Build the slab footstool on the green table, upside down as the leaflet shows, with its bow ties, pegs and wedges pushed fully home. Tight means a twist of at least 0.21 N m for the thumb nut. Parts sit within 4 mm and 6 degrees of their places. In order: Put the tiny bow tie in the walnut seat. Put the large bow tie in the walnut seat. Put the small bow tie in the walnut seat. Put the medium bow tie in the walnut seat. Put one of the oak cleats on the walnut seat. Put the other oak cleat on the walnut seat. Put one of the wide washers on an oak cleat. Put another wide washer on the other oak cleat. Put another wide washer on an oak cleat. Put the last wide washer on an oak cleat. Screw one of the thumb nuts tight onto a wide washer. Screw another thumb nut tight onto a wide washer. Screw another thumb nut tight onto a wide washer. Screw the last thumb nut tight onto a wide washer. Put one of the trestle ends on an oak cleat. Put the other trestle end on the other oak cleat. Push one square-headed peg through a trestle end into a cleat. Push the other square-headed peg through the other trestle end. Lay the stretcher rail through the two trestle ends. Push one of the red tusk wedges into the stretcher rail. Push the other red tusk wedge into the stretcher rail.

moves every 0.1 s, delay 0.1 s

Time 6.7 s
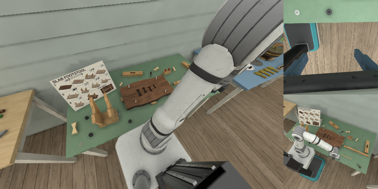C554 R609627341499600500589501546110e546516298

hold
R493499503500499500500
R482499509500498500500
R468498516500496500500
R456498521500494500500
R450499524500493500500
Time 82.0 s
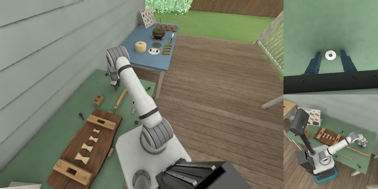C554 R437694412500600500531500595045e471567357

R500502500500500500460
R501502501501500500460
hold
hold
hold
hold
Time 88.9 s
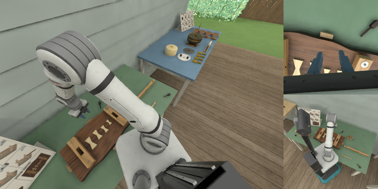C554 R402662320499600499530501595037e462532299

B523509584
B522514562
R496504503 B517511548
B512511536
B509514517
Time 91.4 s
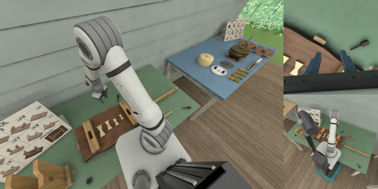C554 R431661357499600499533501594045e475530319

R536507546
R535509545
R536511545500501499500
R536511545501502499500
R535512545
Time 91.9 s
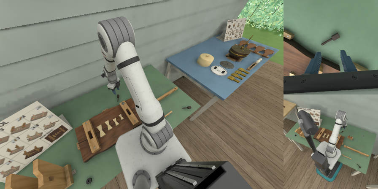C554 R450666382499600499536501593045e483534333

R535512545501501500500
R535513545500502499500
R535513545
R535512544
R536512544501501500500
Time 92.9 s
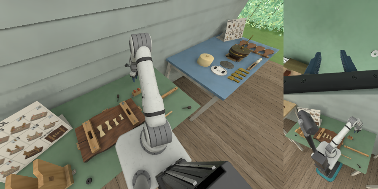C554 R487680430500600500540500592045e502558363

R535511544500502500500
R535510543
R533509541501501500500
R526508533501501499500
R519506524
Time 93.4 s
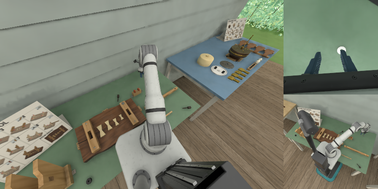C554 R504685452500600499542501591045e511576373

R510503513
hold
hold
hold
R500505500
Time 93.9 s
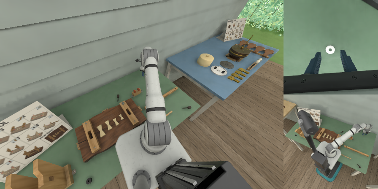C554 R507686455500600500542500591045e513580375

R499511500
R499515499500501501500
R499514499
R500511499
R500507500
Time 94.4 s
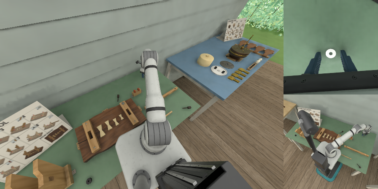C554 R507693455499600500543500590045e513584376

R500504500
R500503500
hold
hold
R500501500501500500460
R500501500501500500460
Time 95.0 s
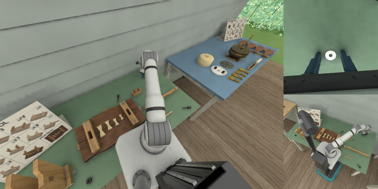C554 R507694455499600500543500590045e513584376

R500501500500500500460
R501501501500500500460
R501501501
hold
hold
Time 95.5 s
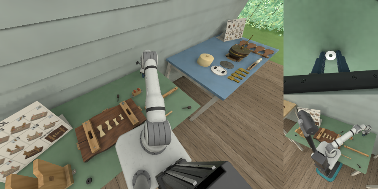C554 R507694455499600500543500590025e513585376

hold
R498491497
R494481491
R482478477
R471484463
R466487456
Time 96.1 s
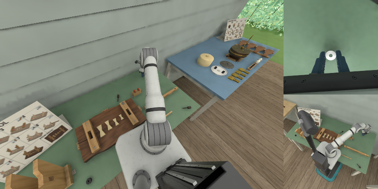C554 R501687448499600501543500590025e508571371

R465487454
R465487453
R464487453
R464487454
R464487454
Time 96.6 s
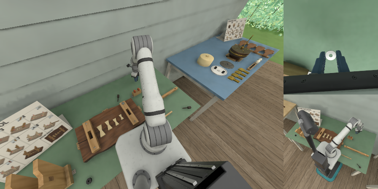C554 R483680423500600501543499590025e498553358

R465487454
R465487453
R464488454
R464488454
R464487454
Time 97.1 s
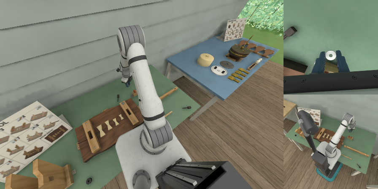C554 R464674399500600501543499590025e487541344

R465487453
R465487454
R464487454
R464487454
R464487454
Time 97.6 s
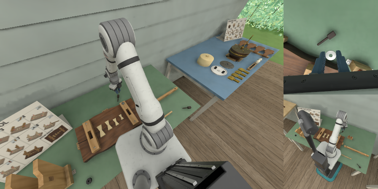C554 R445667374500600501543499590025e479532327

R465488454
R464489454
R464492453
R463494453
R463496453
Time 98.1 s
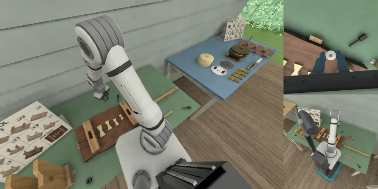C554 R426661349500600501543499590025e472529312

R463497453
R463500453
R463502453499500501500
R464504454
R466505457
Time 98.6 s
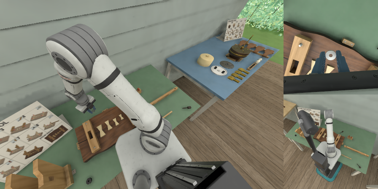C554 R407661323500600501543499590025e462531300

R472506465
R479505474
R489503486
hold
hold
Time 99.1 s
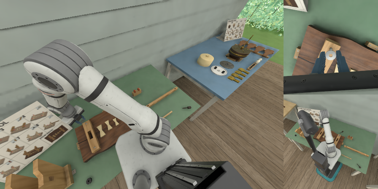C554 R396663309500600501543500590025e456534295

hold
R501507500
R503514500
R503517500
R503516500
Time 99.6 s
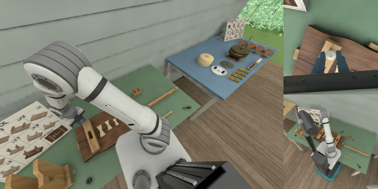C554 R397667309500600500543500590025e454536295

R502513500
R501511500
R500509500
R500508500
R500506500
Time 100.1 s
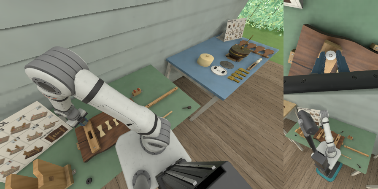C554 R397673309500600500543500590025e451539296

R500505500
hold
hold
hold
R500500500500499500513
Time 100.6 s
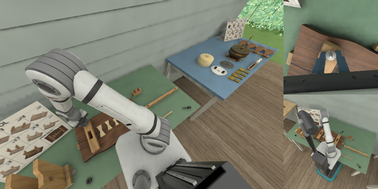C554 R397675309500600500543500590025e450540296

hold
R500500500500500500500
hold
hold
hold
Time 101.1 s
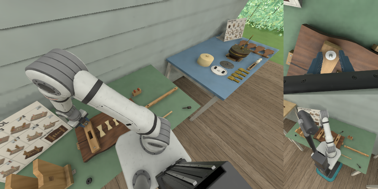C554 R397675309500600500542500591038e450540296

R500492500
R500479500
R500469500
R501466500
R500473500
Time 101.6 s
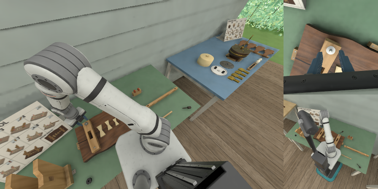C554 R397664309499600501542500591038e457534295

R500487500
hold
hold
hold
B498500500
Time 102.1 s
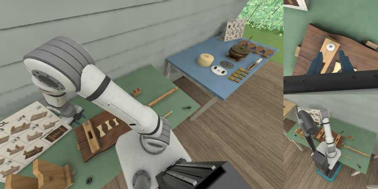C554 R397661309500600500542500591038e458532294

B494500498
B488500495
B480500491
B473500487
B467500483
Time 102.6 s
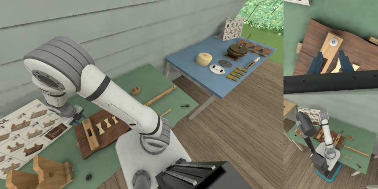C554 R397661309500600500542500591038e458532294

B462500480
R501500500 B456500477
B451501474
B448501471
R500499500 B445501470
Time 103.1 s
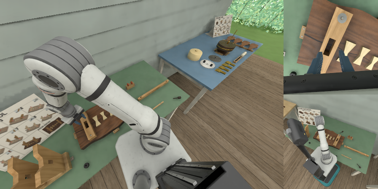C554 R397661309500600500542500591038e458532295

B443501468
B442502466
B441502465
B440503465
R500500500 B441503465
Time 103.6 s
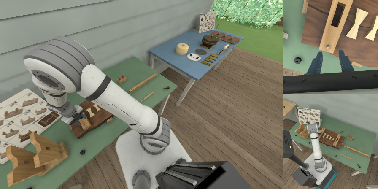C554 R397661309500600500542500591038e458532294

B444503467
B448503469
B451504472
B456504475
B461503479
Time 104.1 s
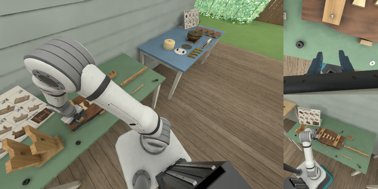C554 R397661310500600501542500591038e458532295

B467503485
R499501499 B473503489
B479503493
B486503497
hold
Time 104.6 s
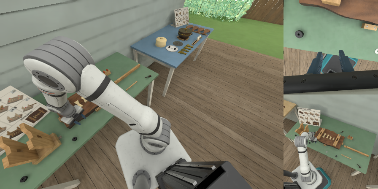C554 R397661309499600501542500591038e458532295

hold
hold
hold
R508499508500499500508 B500500500
R517499519500497500500
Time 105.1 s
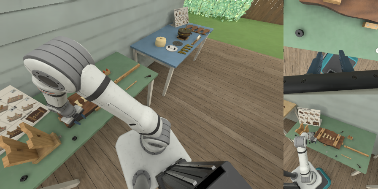C554 R398661311500600500542500591038e459532295

R527503529500495500500
R533510535500493500500
R535519538500493500500
R534526538500493500500
R533530537501493499500
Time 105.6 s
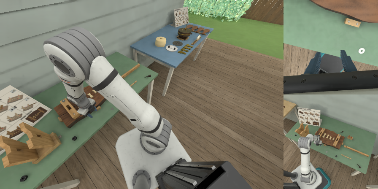C554 R415668329499600500531501595046e463532306

R532532535501493499500
R532532534500493500500
R530529533500493500500
R525523527501495500500
R519517520501496500500
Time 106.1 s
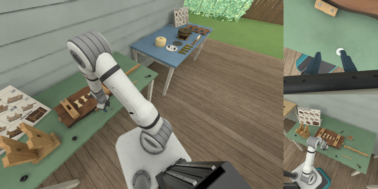C554 R431684346499600500519501598046e462540322

R511508511
hold
R500500499
hold
R500500500
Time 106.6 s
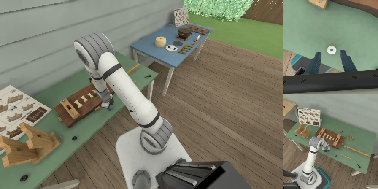C554 R433686349499600500517500599046e463541325

hold
R500502500
R500508501
R500512502
R501513502500500499500
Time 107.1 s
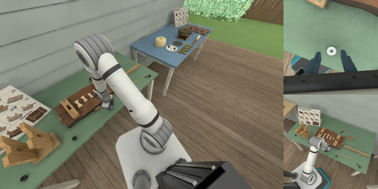C554 R433689349500600500517500599046e461544327

R501512501
R500509500
R500505500
R500504500
hold
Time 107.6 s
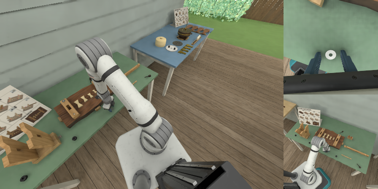C554 R434693349500600500517500599046e459547329

hold
R500501500500501500460
R500501500500501500460
R500501500501500500460
hold
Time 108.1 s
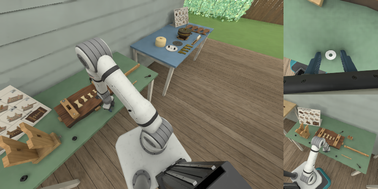C554 R434693349500600500518500598036e459547329

R500501501500500500464
hold
hold
hold
hold
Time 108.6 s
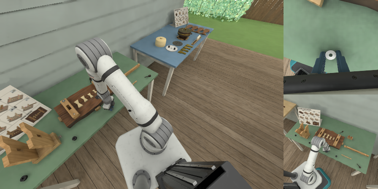C554 R434693349500600500518500598025e459547329

hold
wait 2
R499490502
R498479506
R493469517
R487465528
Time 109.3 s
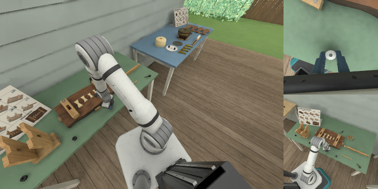C554 R432686353500600500518500598025e463542327

R484463535500500500500
R484462537
R483461538
R482464539
R481473541
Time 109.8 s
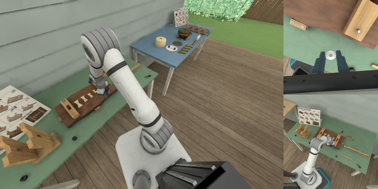C554 R423666373500600500518500598025e469539328

R481483541
R484496535
R489505526
R494505514
hold
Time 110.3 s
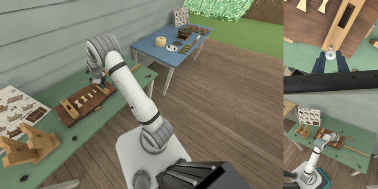C554 R416663388500600500518500598025e466546335

hold
R500500499
R500502500
R501508499
R501514497
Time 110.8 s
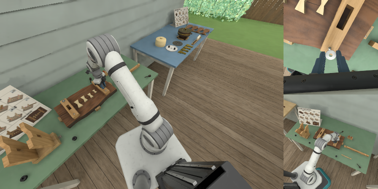C554 R416665388500600500518500598025e466547336

R501518497
R502518497
R502514499
R501510500
R500508500
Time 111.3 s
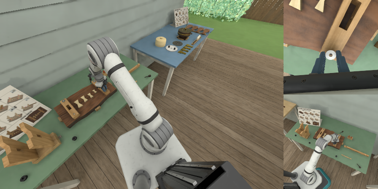C554 R416673387500600500518500598025e464550338

R500508499
R500507499
R500505500
hold
hold
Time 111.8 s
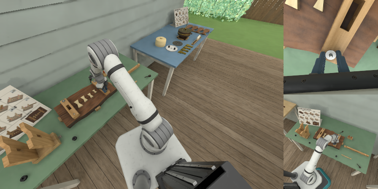C554 R416676387500600500518500598025e463552339

R500500500501500500512
hold
R500500500500500500500
hold
R500498500
R500490500
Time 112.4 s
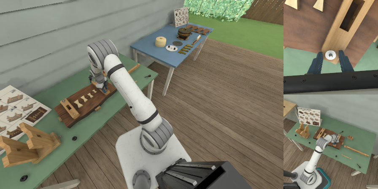C554 R416676387500600500518500598037e463552338

R500478500
R501465499
R501456499
R500450499
R500447500
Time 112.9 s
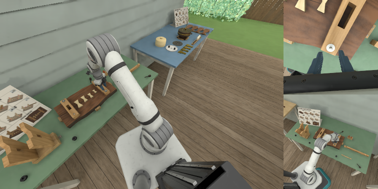C554 R416659387500600500518500598037e469542333

R500446500
R501447499
R500449499
R500453499
R500461500
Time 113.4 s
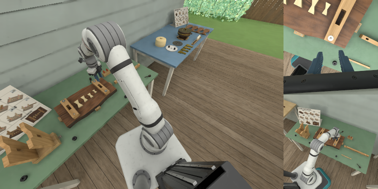C554 R416631387500600500518500598037e476533325

R501472500
R501485500
hold
hold
hold
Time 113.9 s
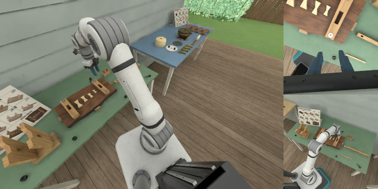C554 R416621387500600500517500598037e477531323

hold
B502500505
B506500513
B510500525
R499501500 B514501538
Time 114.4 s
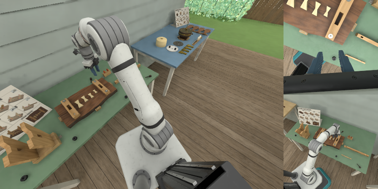C554 R416621387500600500518500598037e477531323

R498500499 B518502550
B523503560
B526504569
R500500500 B529505578
R499500498 B533508583
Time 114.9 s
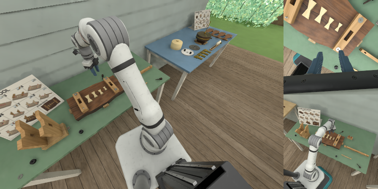C554 R416621387500600500517500598037e476531324

B535509586
B536510588
B537514587
B536517587
B535518591
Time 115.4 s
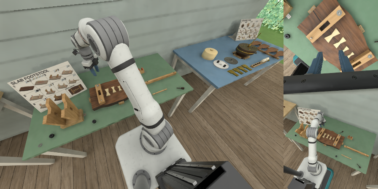C554 R416622387500600500518500598037e478531323

B537523589
B537527584
R498501501 B536528583
B534530582
B534535569
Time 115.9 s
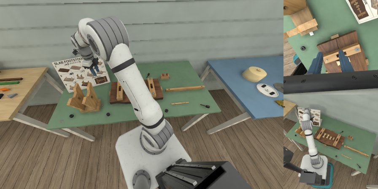C554 R415621387500600500517500598037e476531324

B533538561
B531538558
B530541550
B527542539
R500501501 B522543531
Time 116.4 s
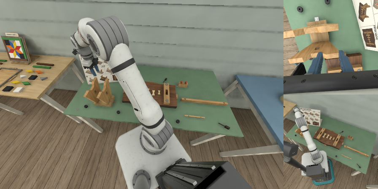C554 R416621387500600500518500598037e477531323

B517543520
B511545506
R500500500 B506547495
R501500500
hold
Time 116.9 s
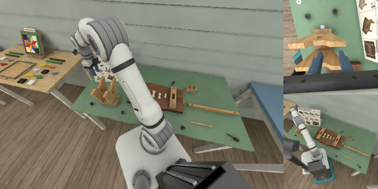C554 R416621387500600500517500598037e477531323

hold
hold
hold
hold
hold
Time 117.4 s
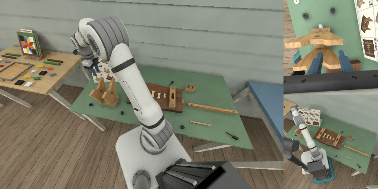C554 R416621387500600500518500598037e477531323

hold
hold
R490500494500500500508 B500500500
R480501487
R468509480
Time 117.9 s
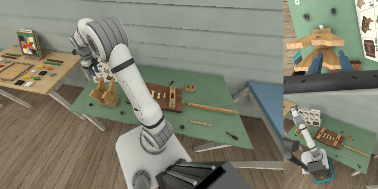C554 R412622384500600500517500598037e475532323

R463517479
R462527478500501500500
R464534478
R467540480
R470543482
